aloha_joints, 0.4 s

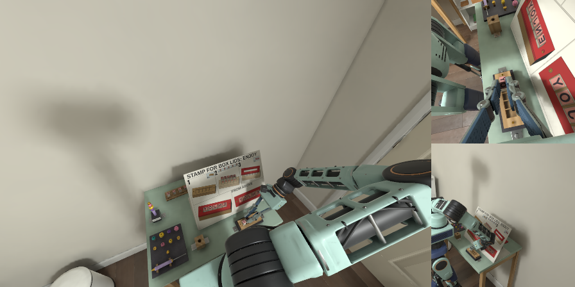R joints -78 -65 -134 117 -28 55 54, 220 -173 73, 0 67 -74, 100 0 0, 14. Torso joints 439. Camera -1 101 786, 71 -31 -63, -40 -92 0
[-1.365, -1.138, -2.342, 2.048, -0.486, 0.954, 0.934, 0.10, 0.439]

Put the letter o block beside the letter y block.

[-1.370, -1.143, -2.347, 2.047, -0.491, 0.946, 0.937, 0.07, 0.438]
